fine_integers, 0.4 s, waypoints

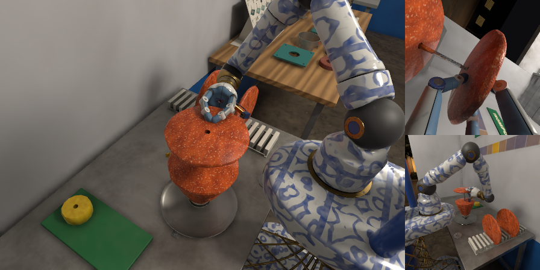R 386 111 327, -28 96 6, -1 -6 100, 5, tips 0 -17 146, 5 5 145, -7 4 145. Base. Camera 173 558 767, 33 -62 -71, -85 -53 7
38568,11141,32680,3141,-20147,-21384,505,0,-1651,14587,466,461,14471,-732,432,14454,0,0,0

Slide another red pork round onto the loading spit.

38528,11243,32218,3443,-22044,-19649,1372,100,1239,12785,-835,-1720,12944,171,-1370,13347,-1,-3,0
